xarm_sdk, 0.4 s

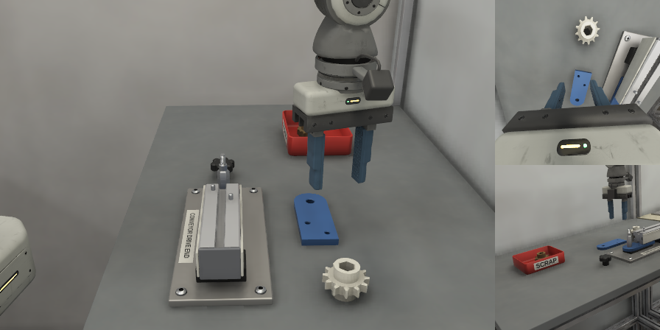R 625 196 106, 1 1 -100, -88 -47 -1, 49. Camera 627 -390 397, -18 88 -43, 98 20 -1
arm.set_servo_cartesian([624.8, 195.5, 106.2, -179.4, 0.2, -61.9])
arm.set_gripper_position(378)

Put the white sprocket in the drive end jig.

arm.set_servo_cartesian([640.2, 109.8, 94.6, -179.6, -0.1, -57.8])
